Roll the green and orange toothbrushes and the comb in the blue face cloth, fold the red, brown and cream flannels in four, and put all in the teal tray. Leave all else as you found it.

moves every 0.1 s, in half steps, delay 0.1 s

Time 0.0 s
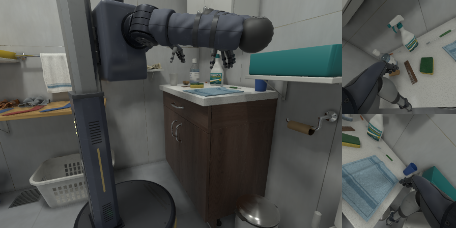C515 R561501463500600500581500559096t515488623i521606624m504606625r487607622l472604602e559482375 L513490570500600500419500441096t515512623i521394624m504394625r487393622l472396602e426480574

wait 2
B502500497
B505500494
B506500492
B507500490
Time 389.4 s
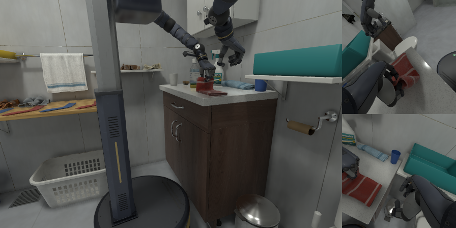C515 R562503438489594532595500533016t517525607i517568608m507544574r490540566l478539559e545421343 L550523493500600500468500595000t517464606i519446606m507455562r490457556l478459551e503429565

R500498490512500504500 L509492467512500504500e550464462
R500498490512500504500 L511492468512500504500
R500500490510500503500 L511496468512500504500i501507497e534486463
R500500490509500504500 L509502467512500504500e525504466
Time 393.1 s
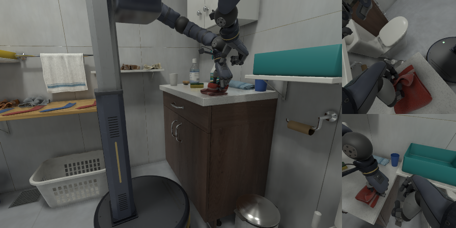C515 R562502434484587547595500533016t517525607i517568608m507544574r490540566l478539559e539417337 L559531467487591539471459587010t517471606i518435608m507456570r490460562l479461556e519441527

L502500494i499494500m500500504r500500504l500500502e494514495
L501502496t500502500e494514495
L501500496t500500499l500500502e495512496
L501500496e495512496
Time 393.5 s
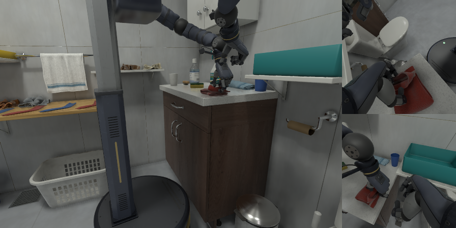C515 R562502434484587547595500533016t517525607i517568608m507544574r490540566l478539559e539416337 L559531466487591539471459587019t517477607i517429608m507456574r490460566l478461558e518443526

L502500494l501500502e494512495
L502500494e495512494
L502498494e495510494
L501498491e495510494
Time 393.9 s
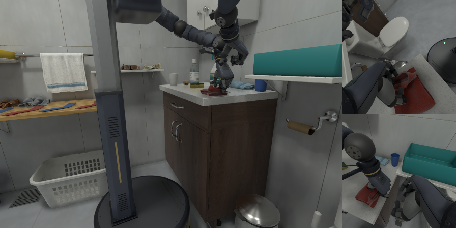C515 R562502434484587547595500533016t517525607i517568608m507544574r490540566l478539559e539416337 L560531464487591539471459587019t517477606i517429608m507456574r490460566l479461560e517446525

L504494488498500499500e494512491
L505488479496500499500e491514491
L508478476491500496500e490516497
L504466484485500494500e484516523
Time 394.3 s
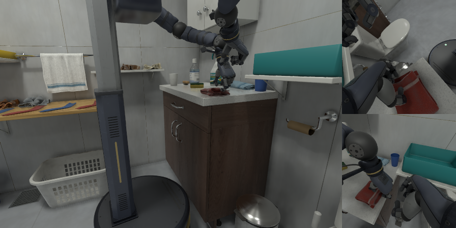C515 R562502434484587547595500533016t517525607i517568608m507544574r490540566l478539559e539416337 L561528460488593535470463588019t517477606i517429608m507456574r490460566l479461560e515449524

L499454494477498494500e482510546
L493448513474496491500
L490446527475496490500
L485446538477494491500
